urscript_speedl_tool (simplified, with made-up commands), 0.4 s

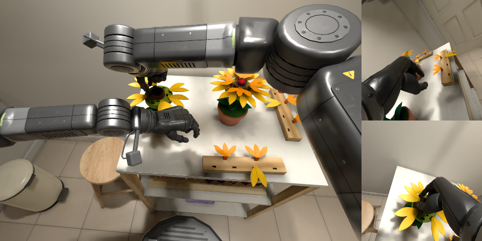R -106 361 421, -13 99 9, 41 -3 91, 2, tips 15 34 124, 16 59 126, 7 44 72, -10 40 64, -21 40 58. L 27 426 265, 41 91 11, -87 42 -25, 7, tips 15 -31 125, 15 -62 125, 6 -44 74, -10 -41 66, -22 -39 59. Base. Head 5 49. Camera 1359, 0 79 61, 100 0 0

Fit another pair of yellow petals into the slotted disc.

right: speedl(in_tool([-0.001, 0.001, 0.015, 0.00, 0.00, 0.00]), a=5)
right: rq_move(255)
right: set_thumb([0.000, 0.000, 0.000])
right: set_index([0.000, 0.000, 0.000])
right: set_middle([0.000, 0.000, 0.000])
right: set_ring([0.000, 0.000, 0.000])
right: set_little([0.000, 0.000, 0.000])
left: speedl(in_tool([0.000, 0.000, 0.000, 0.00, 0.00, 0.00]), a=5)
left: rq_move(236)
left: set_thumb([0.000, 0.000, 0.000])
left: set_index([0.000, 0.000, 0.000])
left: set_middle([0.000, 0.000, 0.000])
left: set_ring([0.000, 0.000, 0.000])
left: set_little([0.000, 0.000, 0.000])
set_base([0.000, 0.000, 0.000])
set_head([0.00, 0.00])
